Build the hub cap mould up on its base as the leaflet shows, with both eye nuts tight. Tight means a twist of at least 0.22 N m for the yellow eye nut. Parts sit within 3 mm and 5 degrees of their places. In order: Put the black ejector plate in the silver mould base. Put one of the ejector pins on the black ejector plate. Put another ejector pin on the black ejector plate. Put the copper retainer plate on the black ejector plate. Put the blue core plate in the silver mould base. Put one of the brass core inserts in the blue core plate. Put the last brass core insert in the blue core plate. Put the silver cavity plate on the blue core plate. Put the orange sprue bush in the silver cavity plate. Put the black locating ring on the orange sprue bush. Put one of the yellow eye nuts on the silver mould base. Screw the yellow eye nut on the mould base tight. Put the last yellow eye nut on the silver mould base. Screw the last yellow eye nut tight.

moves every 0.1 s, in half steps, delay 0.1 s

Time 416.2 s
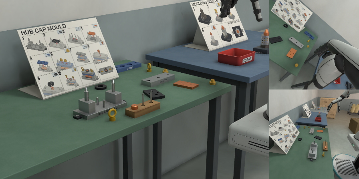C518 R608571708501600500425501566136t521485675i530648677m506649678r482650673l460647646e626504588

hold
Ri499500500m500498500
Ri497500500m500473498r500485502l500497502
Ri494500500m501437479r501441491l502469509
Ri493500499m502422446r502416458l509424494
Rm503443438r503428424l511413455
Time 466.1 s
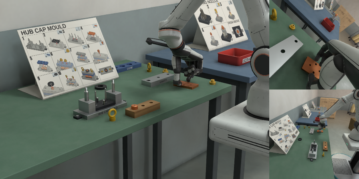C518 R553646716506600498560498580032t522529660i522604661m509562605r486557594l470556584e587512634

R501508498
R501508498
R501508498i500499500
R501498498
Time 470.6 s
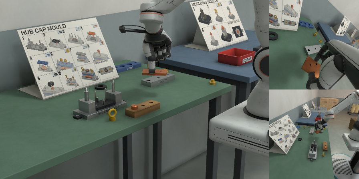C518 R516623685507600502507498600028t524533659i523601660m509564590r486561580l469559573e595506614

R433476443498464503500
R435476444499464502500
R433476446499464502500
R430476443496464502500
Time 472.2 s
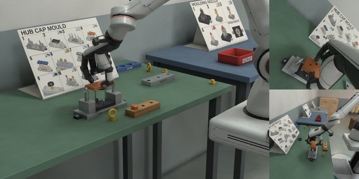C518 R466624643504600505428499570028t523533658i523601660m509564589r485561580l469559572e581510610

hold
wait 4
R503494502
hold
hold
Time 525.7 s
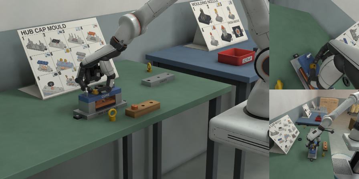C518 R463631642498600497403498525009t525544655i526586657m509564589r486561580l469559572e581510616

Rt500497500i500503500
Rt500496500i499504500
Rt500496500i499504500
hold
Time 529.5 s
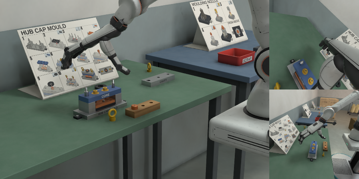C518 R464613642497600497403498524136t521448650i530684649m505683651r482683646l457673623e589507614

R525504532500492500500t500512511i500487512m500488512r500489511l502492508
R537506547500488500500t500511509i500487511m500488510r500489510l501497503
R546510558500484500500t500511506i500493505m500494504r500495504l500496504
R549512564500480500500i500495504m500495503r500495504
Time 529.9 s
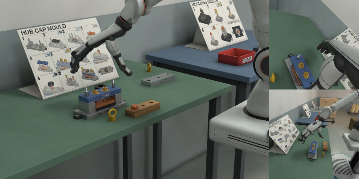C518 R470615650498600497401499517136t521462662i530668664m505668665r482669660l460665632e590507615

R554514570500476500500t500498499i500500499m500500499
R558516575500474500500t500491496i500498502m500498502r500498502
R560516579502472501500t500499499i500499501
R563516582502468501500t500501500i500501500m500501500
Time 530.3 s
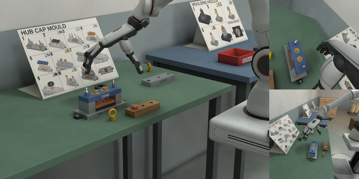C518 R481618666498600497400498498136t521462662i530666666m505666666r482666662l460663634e591508621

R565518583501466498500t500506502i500499499m500500499
R565518583501464498500i500499500m500500501
R563518582501464498500t500501501m500499501
R565518583501464498500t500503501i500498502m500498501
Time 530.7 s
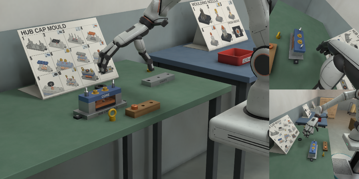C518 R494622684497600497404497471136t521467664i530664666m505666667r482666662l460663634e589511631

R565518583501466498500t500501500i500502499m500499500
R563518582501468498500t500501500i500501500
R564520580500468497500t500499500m500501500
R566520582501468496500
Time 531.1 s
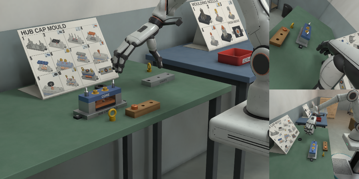C518 R507626703496600497415495447136t521469665i530665666m505665668r482666662l460663634e587518646

R563520582502470497500
R563518582502472497500
R558518573501478496500
R547516560501482496500
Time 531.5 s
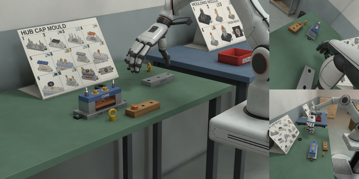C518 R520630721496600497429495430136t521468665i530665666m505665668r482666662l460663634e586529661

R537512544501488496500
R524506528501494496500
R512502514502496497500
hold
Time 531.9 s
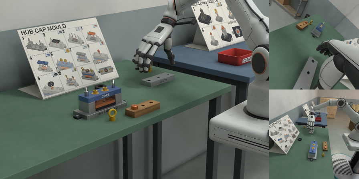C518 R527632730497600497435496424136t521468665i530665666m505665668r482666662l460663634e586537670

hold
hold
hold
hold
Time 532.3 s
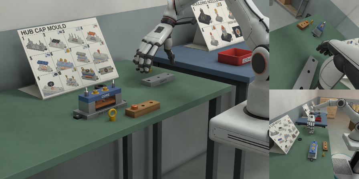C518 R527632730498600497435497424136t521468665i530665666m505665668r482666662l460663634e586537670

R500500497
hold
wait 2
R504506498
R504516498
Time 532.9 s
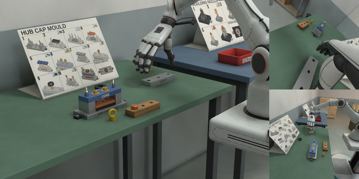C518 R527633730498600498435497424136t521468665i530665666m505665668r482666662l460663634e586537670

R504534501499502502500
R504544501
R506544499
R502536497
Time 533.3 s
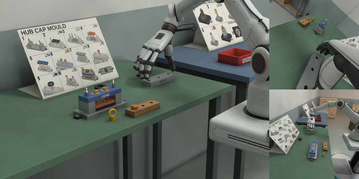C518 R528641730498600497435496424136t521468665i530665666m505665668r482666662l460663634e585540672

R500526497
R501514498
R501504498
hold
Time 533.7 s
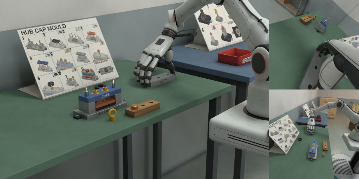C518 R528646730498600497435496424136t521468665i530665666m505665668r482666662l460663634e585542673

hold
Rt500502502i500497502m500497502r500497502l500496503
Rt500508506i500492506m500492506r500492506l501491507
Rt500512508i500488508m500488508r500488508l500488509
Ri500488508m500488508r500488508l500489508
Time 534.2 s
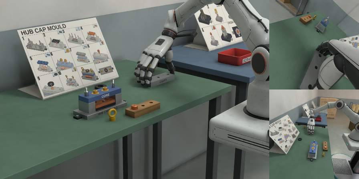C518 R528646730497600497435496424136t521472669i530661670m505660671r482661666l460657639e585542673

Rt500504502i500499500m500498501r500495503l500495503
Rt501514504i500492502m500499499l500498501
R503504500501500498500t501525506i500488503m500497498r500497501
Rt501533507i499483505m500492500r500495501
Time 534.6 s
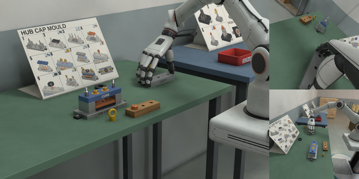C518 R528646730497600497435496424136t521474670i530659671m506657674r482656670l461646647e585542673

Ri499482506
Rr500494502
Rr500495501
Rm500492502
hold
hold
Rt499528506i500481506m501491501r501496501
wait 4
R501500498
R501498498
hold
R501494498
